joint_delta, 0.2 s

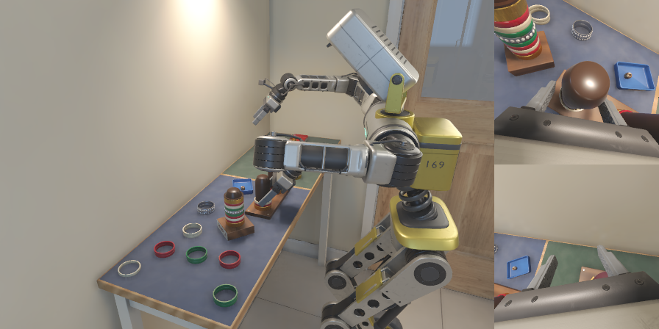R joints 114 76 -106 101 -94 55 15, 540 -379 195, 66 13 -74, 21 -98 1, 76. L joints 96 13 -112 120 48 -91 -56, 420 33 54, 66 11 -75, 17 -99 0, 76. Torso joints 336. Base. Camera 190 1043 640, 24 -88 -41, -97 -25 -3

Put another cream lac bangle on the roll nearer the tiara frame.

L503497505505506494502500 B500500500
